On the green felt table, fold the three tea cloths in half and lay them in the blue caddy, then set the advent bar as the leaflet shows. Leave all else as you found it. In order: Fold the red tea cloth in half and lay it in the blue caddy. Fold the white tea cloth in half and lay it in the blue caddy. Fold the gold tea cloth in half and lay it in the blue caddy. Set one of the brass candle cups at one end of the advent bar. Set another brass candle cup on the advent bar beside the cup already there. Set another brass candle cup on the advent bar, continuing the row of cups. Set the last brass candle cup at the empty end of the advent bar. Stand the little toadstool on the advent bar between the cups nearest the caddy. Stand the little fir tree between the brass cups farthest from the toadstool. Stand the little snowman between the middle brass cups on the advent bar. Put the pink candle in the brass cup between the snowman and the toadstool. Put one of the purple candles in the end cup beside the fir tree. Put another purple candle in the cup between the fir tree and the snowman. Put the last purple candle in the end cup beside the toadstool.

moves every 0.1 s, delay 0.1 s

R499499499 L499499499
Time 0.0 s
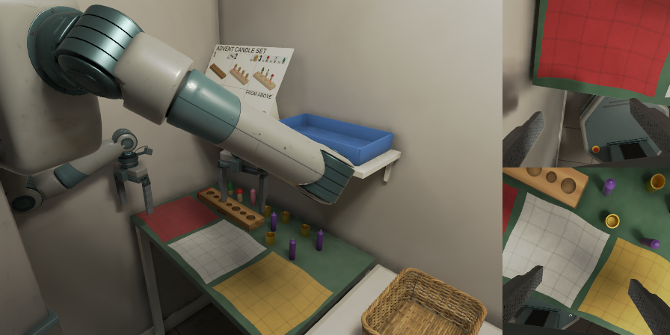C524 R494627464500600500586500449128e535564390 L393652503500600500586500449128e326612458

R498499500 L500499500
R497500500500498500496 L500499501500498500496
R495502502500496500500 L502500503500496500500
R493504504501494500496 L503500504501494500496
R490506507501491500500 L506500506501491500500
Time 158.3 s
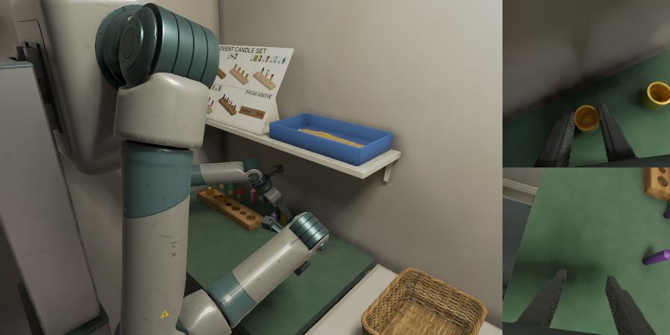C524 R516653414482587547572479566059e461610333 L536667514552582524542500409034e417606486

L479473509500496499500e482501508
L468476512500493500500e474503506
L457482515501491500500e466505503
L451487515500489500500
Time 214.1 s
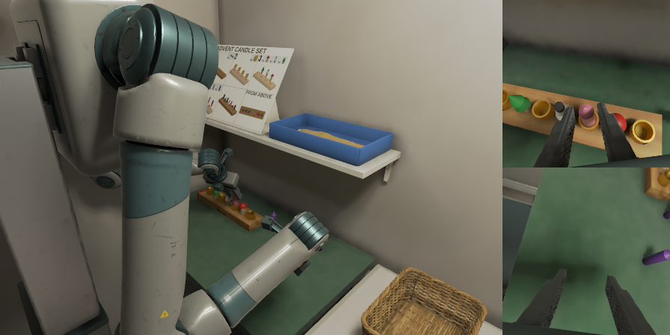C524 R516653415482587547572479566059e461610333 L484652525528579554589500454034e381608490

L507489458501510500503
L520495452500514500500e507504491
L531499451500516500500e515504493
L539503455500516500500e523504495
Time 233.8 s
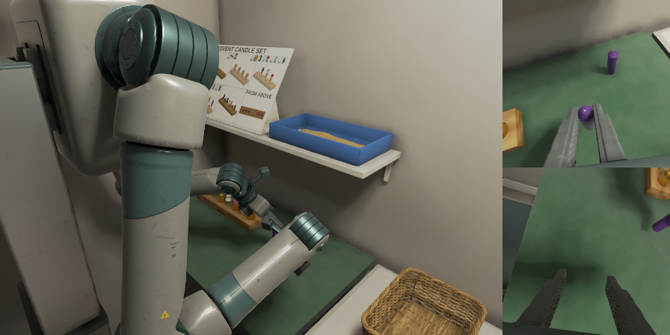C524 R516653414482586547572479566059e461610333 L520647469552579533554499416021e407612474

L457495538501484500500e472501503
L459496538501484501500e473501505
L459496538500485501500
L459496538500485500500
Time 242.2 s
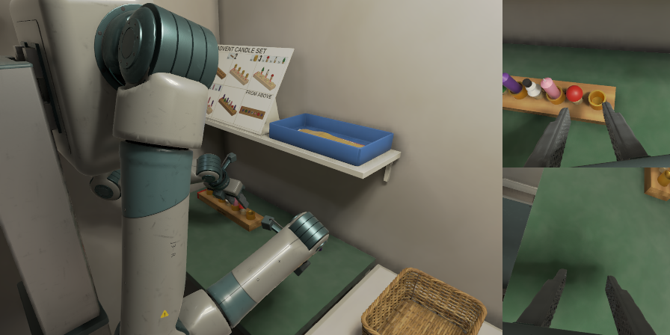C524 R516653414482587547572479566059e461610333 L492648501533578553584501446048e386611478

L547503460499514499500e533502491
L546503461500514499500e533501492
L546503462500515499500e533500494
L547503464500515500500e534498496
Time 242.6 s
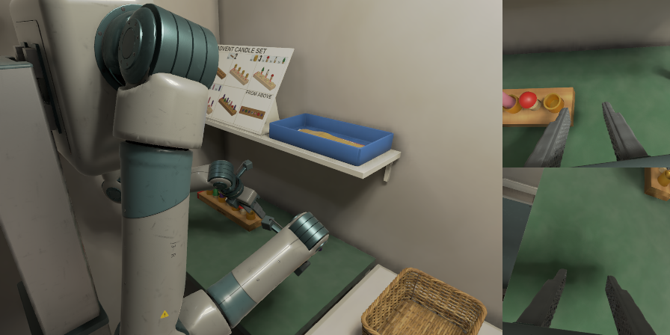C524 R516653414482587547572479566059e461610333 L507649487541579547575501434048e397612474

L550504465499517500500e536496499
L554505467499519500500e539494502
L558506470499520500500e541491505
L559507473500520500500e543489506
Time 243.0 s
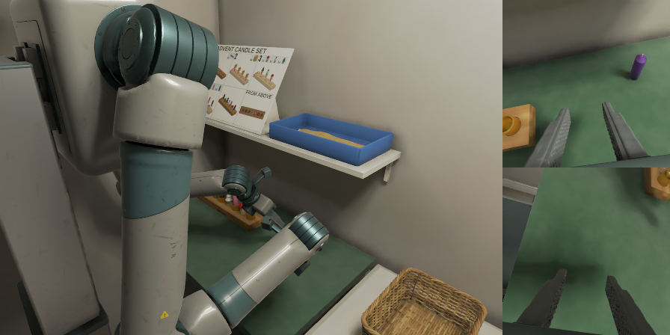C524 R516653414482587547572479566059e461610333 L524651475548579538561501420048e409611473

L558508478500518499500e544487507
L556510483499516499500
L550510490499512499500
L544510496499508500500
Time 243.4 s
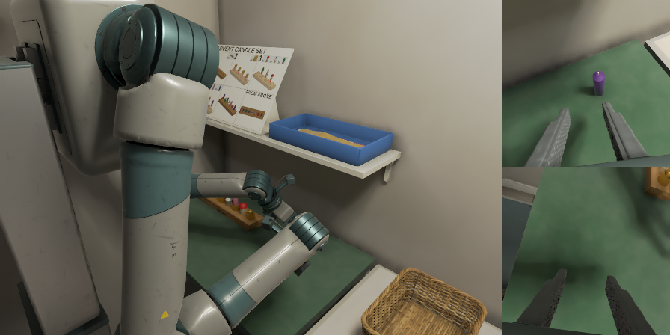C524 R516653414482587547572479566059e461610333 L544654468555579528544501410048e424608474

L536510501
L529511505500502500500
L522511507
L518510508500501499500
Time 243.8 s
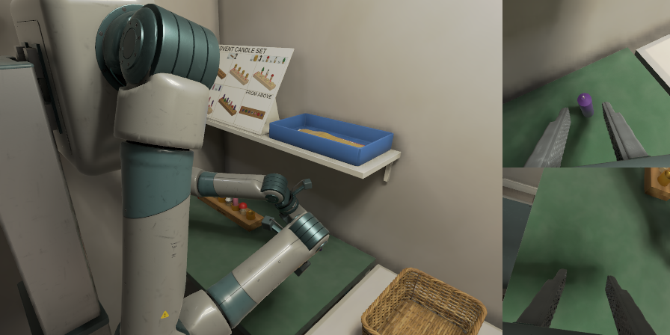C524 R517653414482587547572479566059e461610333 L556658468556579525539501408048e435603474

L512508507
L508505506
hold
hold
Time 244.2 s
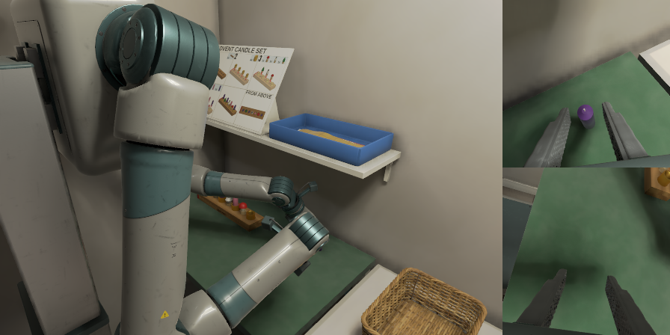C524 R516653414482587547572479566059e461610333 L561661470557579524538501408048e439601473

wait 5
L498499501
hold
hold
hold
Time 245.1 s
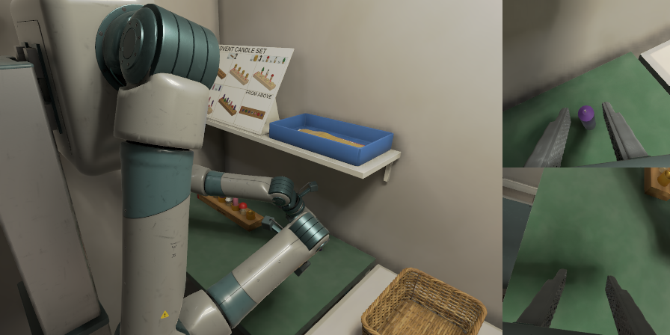C524 R516653414482586547572479566059e461610333 L561662470557579524538501408048e440601473

L499499500500500500494
hold
hold
L499498500500500500494
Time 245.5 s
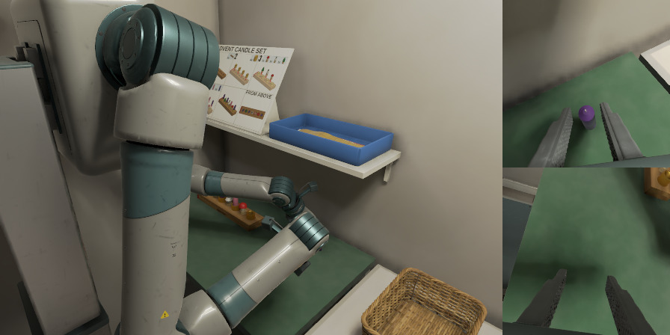C524 R516653414482586547572479566059e461610333 L561662470557579524538501408042e440601473

hold
L499498500500500500494
L499499500
L499499500500500500494
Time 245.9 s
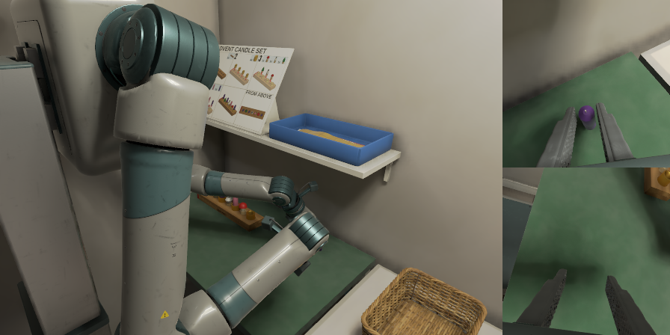C524 R516653414482586547572479566059e461610333 L561661470557579524538501408030e440601473

hold
L499499500500500500494
hold
L499499500500500499494
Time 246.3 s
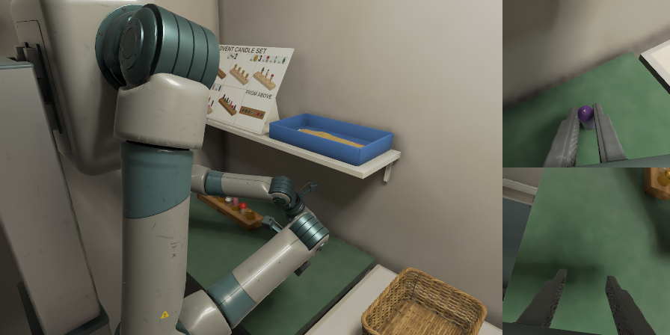C524 R516653414482586547572479566059e461610333 L561662470556579524538501408021e440601473

hold
hold
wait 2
L498496500
L498491500
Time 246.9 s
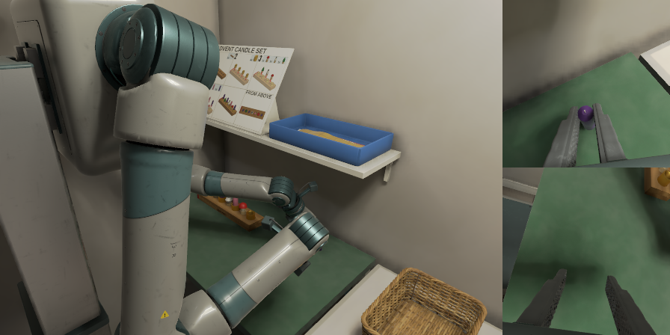C524 R516653414482586547572479566059e461610333 L561661470557579524538500408021e440601473

L496484500499500500500
L493478501
L488476503499499501500e493501511
L482477507500498500500
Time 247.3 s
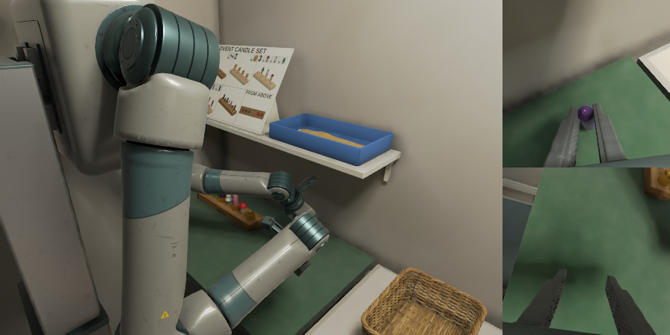C524 R516653414482586547572479566059e461610333 L560656471557579523538500408021e439601474

L472480514500495500500
L463483521500492500500
L454486528500489500500
L451488530500488500500e463510511
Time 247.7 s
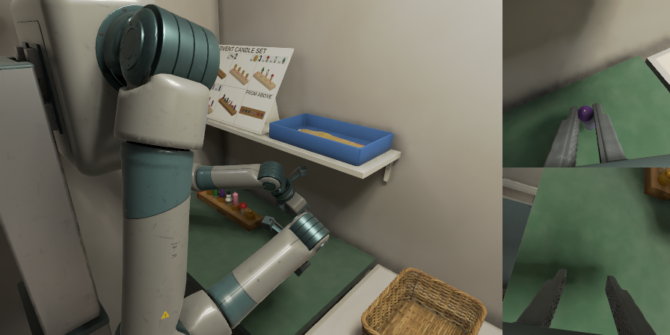C524 R516653414482586547572479566059e461610333 L551650476555579526544499410021e433603478

L450490531501488500500e463509511
L452491530501489500500e464507511
L453492529501489500500e465506509
L454493528500490500500
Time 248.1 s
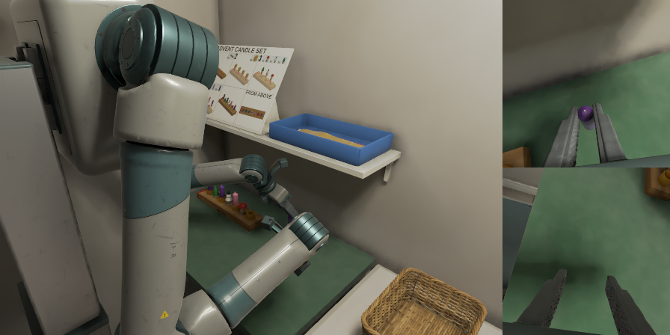C524 R516653414482586547572479566059e461610333 L535647486551579534555500417021e420607482

L454494528500490500500
L454495528500491501500
L454496529500491500500
L455497529501491500500e465501510
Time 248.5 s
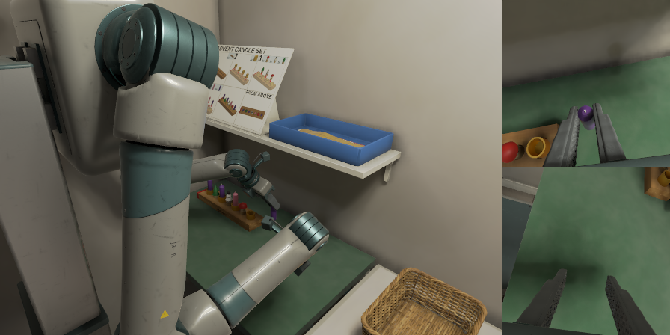C524 R516653414482586547572479566059e461610333 L520645496547579539564500423021e408608485

L457499528501491500500e467500510
L461500526501492500500e470499509
L467502523500494500500e474498508
L475504519e479497508
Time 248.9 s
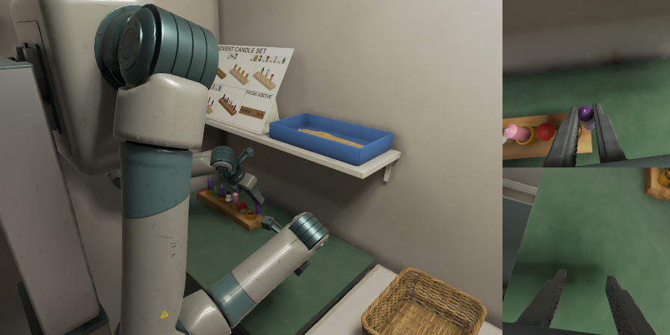C524 R516653414482587547572479566059e461610333 L507645505543579544571500430021e396608489

L484504514500498500500e485497507
L490504509
L494503504
hold
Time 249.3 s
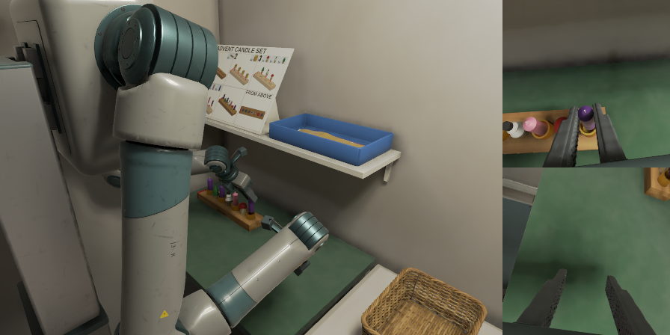C524 R516653415482587547572479566059e461610333 L501647510542579544573500431021e390608491

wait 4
L500499499
hold
hold
L500499499
hold
hold
hold
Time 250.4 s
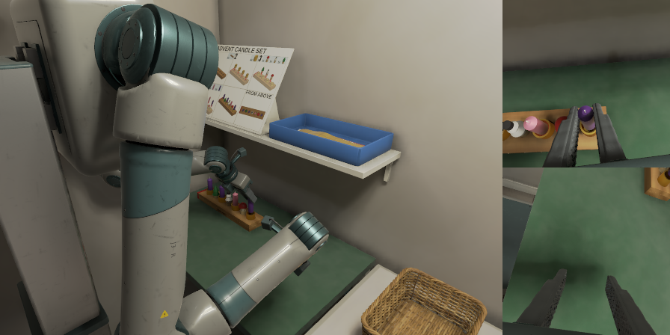C524 R516653414482587547572479566059e461610333 L501647510542579544573500431021e390608491

hold
L499500500
L499501500
L499503501
L499504500
L499504500
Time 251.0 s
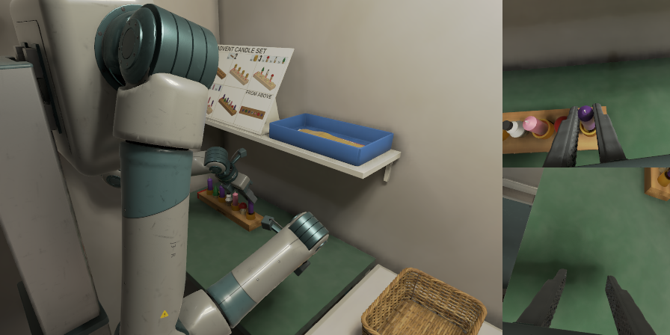C524 R516653414482587547572479566059e461610333 L501648510542579544573500431021e390608491

L499505499
L499505499
L499505500
L499505500
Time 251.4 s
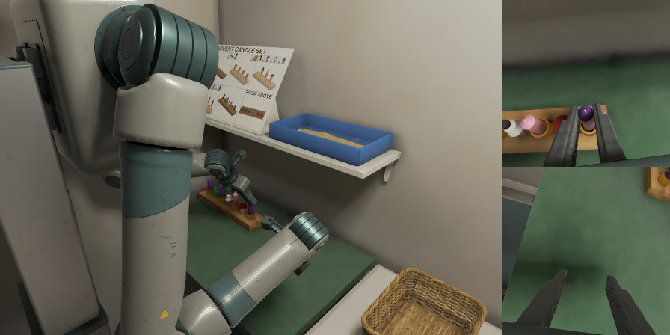C524 R516653414482587547572479566059e461610333 L501650510542579545573500431021e389608491

L499505500
L499505499
L499505499
L499505499
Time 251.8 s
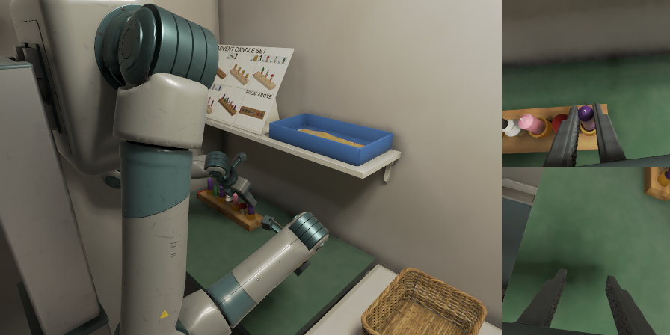C524 R516653414482587547572479566059e461610333 L501652510542579545573500431021e389608490

L499506499
L500506499
L500506500
L499505500
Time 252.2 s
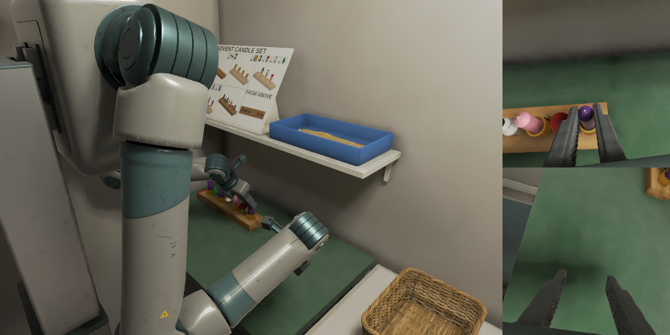C524 R516653414482587547572479566059e461610333 L501654510542579545573500431021e389608490

L499504500
L499499500
hold
hold
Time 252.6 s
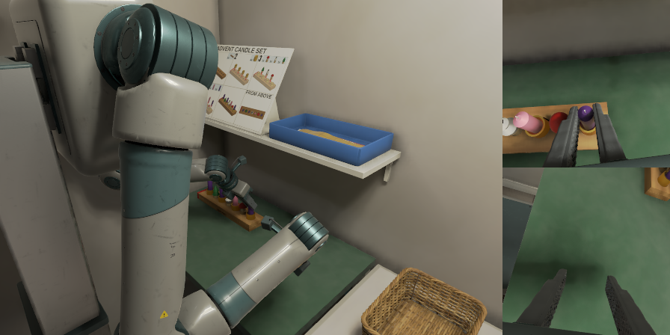C524 R516653414482587547572479566059e461610333 L501655510542579545573500431021e389608489

hold
L499499499
hold
L499499499500500500513
hold
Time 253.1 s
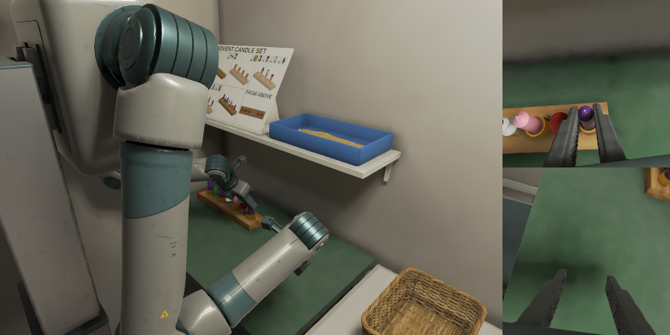C524 R516653414482587547572479566059e461610333 L501655510542579545573500431021e389608489

hold
hold
hold
L497496497
L493491493501500500504
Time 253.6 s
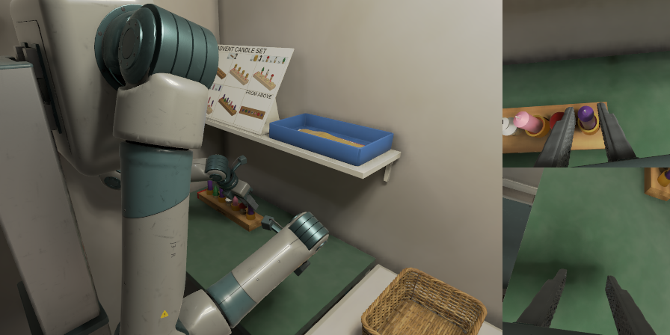C524 R516653414482587547572479566059e461610333 L501654510542579544573500431034e389608489

L486484485
L480478476500500500528
L475476466499498501500
L473477459498496502518e491507477
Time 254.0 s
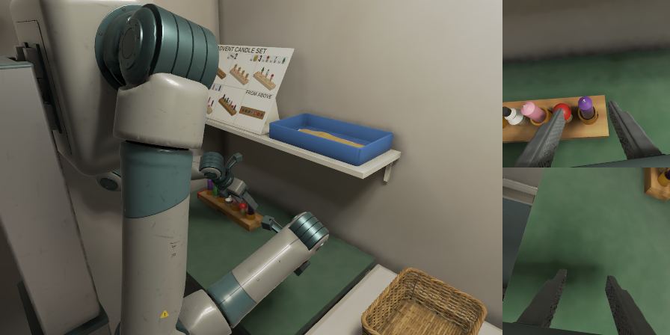C524 R516653415482587547572479566059e461610333 L497649505542579545573500431066e386609488

L472481454497494502500e494508471
L471484453497493503513e495508468
L470487453496493503500e495508465
L470489454496493504503e495507465
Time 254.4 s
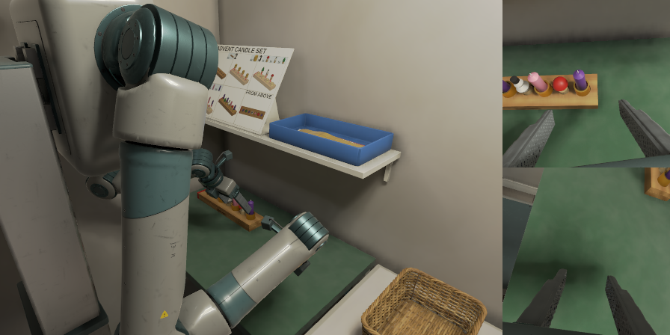C524 R516653414482587547572479566059e461610333 L487643490537582544577500436097e383611479

L475492462496494503500e496505470
L481495471497495502500e498503477
L489497483
L494499492
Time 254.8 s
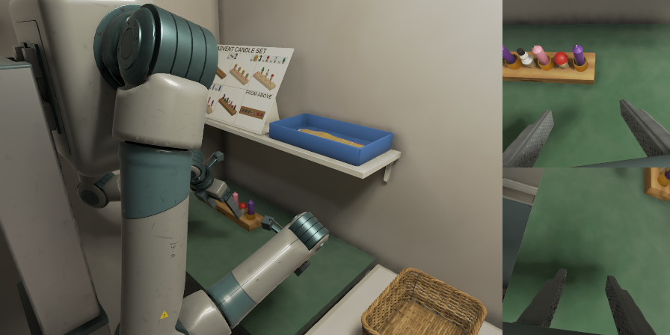C524 R516653414482587547572479566059e461610333 L479641479532584543581500441100e381613469

hold
hold
hold
hold
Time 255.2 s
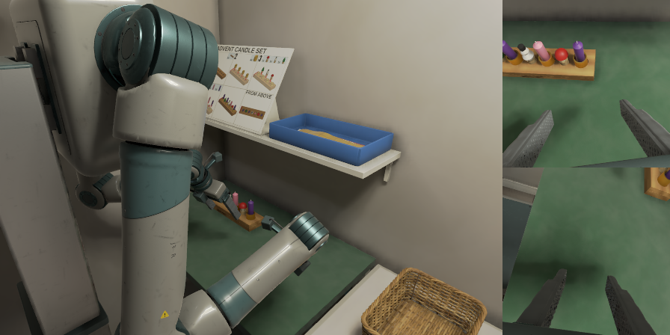C524 R516653414482587547572479566059e461610333 L478641478531585543581500442100e380613467

hold
hold
hold
hold
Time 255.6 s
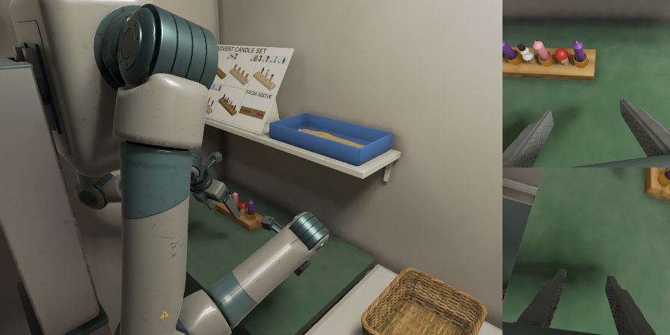C524 R516653414482587547572479566059e461610333 L478641478531585543581500442100e380613467

hold
hold
hold
hold
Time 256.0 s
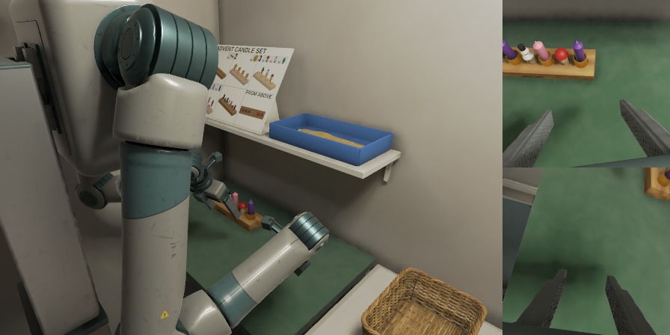C524 R516653414482587547572479566059e461610333 L478641478531585543581500442100e380613467

done
